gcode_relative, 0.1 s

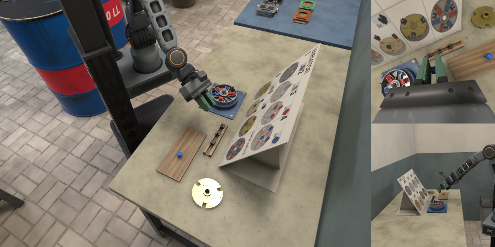R 72 -521 115, 19 -76 -62, -97 -24 0, 13. Base. Camera -248 -947 706, 28 54 -79, 85 -53 -5

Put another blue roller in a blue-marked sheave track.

G91 G1 X18.1 Y10.7 Z-0.5 A1.1 B0.3 C-1.7 S0.0
